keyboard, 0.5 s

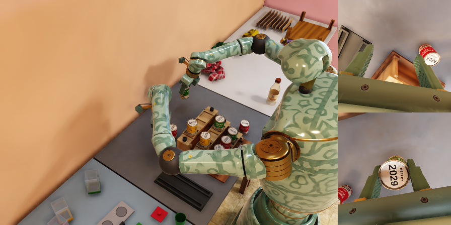R 95 1010 1212, -24 96 17, 58 0 81, 44. L -23 991 906, 0 100 0, 23 0 97, 73. Base. Camera 1142, 1 70 72, 100 -2 0

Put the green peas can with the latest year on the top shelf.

R> d54 r45 s97 x9
